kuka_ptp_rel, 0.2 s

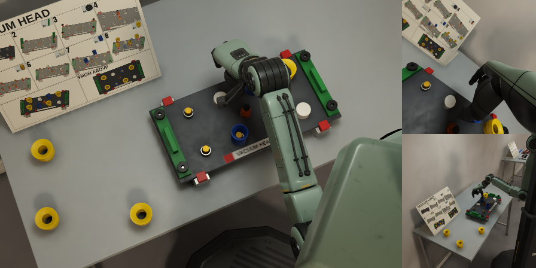R joints -41 -3 111 5 -71 -9, 413 337 982, 0 0 -100, 65 76 0, 49, tips 19 9 149, 20 103 150, 8 52 89, -13 49 80. Torso joints 837. Base. Camera -149 164 2245, 30 13 -94, 41 -91 1

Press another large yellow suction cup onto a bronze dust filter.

PTP_REL {A1 -7.06, A2 0.40, A3 -0.39, A4 -3.22, A5 0.37, A6 5.03}
GRIP(49.7)
